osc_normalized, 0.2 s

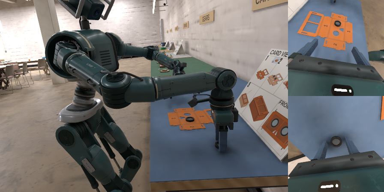R 579 -324 17, 1 1 -100, 3 100 1, 56. L 468 45 65, 11 -81 -57, -99 -14 0, 110. Base. Camera 460 -893 357, -19 94 -29, 98 17 -9

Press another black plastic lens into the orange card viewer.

[0.000, -0.001, -0.003, 0.000, 0.000, 0.000, -0.03, 0.000, 0.000, 0.000, 0.000, 0.000, 0.000, -1.00, 0.000, 0.000, 0.000]
